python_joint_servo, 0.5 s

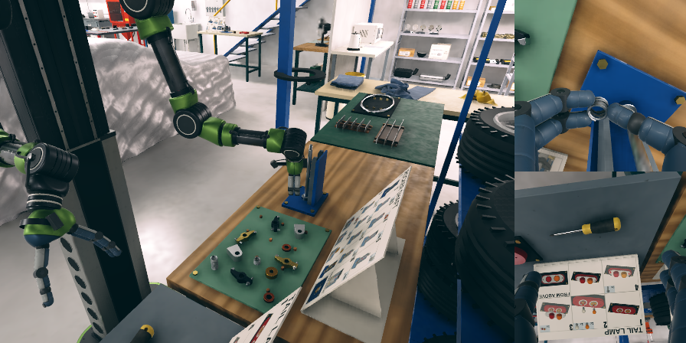R joints 0 -41 137 -44 -68 -70, 335 -290 1079, 57 0 -82, 0 100 0, 126, tips 0 -75 146, 12 74 147, -12 74 147. L joints 14 11 79 -40 -92 -82, 506 399 949, 6 2 -100, -36 93 0, 12, tips 0 15 129, 12 -14 131, -12 -15 131. Torso joints 829. Base. Camera 875 -511 1581, -44 75 -49, 86 51 1
right.servo_j([-0.005, -0.720, 2.395, -0.762, -1.192, -1.226])
right.gripper.move(0.126)
right.move_thumb(0.000, -0.075, 0.146)
right.move_index(0.012, 0.074, 0.147)
right.move_middle(-0.012, 0.074, 0.147)
left.servo_j([0.241, 0.190, 1.384, -0.698, -1.604, -1.438])
left.gripper.move(0.012)
left.move_thumb(0.000, 0.015, 0.129)
left.move_index(0.012, -0.014, 0.131)
left.move_middle(-0.012, -0.015, 0.131)
torso.move(0.829)
base.move(0.000, 0.000, 0.000)

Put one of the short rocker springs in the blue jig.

right.servo_j([-0.005, -0.719, 2.395, -0.762, -1.193, -1.227])
left.servo_j([0.271, 0.177, 1.894, -0.626, -1.697, -2.132])
left.gripper.move(0.000)
left.move_thumb(0.000, 0.011, 0.127)
left.move_index(0.012, -0.010, 0.129)
left.move_middle(-0.012, -0.010, 0.129)
